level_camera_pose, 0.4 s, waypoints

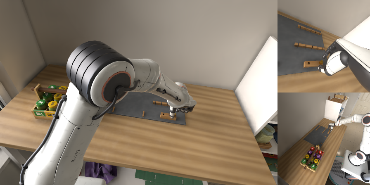R 258 681 598, 2 100 4, 62 -4 78, 19, tips 22 39 176, 22 96 178, 9 62 105, -14 57 94, -31 55 84. Base. Camera 743, 5 67 74, 100 -7 0
R565670400502600504562496578019t500500500i500500500m500500500r500500500l500500500 B500500500

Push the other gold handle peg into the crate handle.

R565671400502600504562496578011t500505500i500494500r500500499
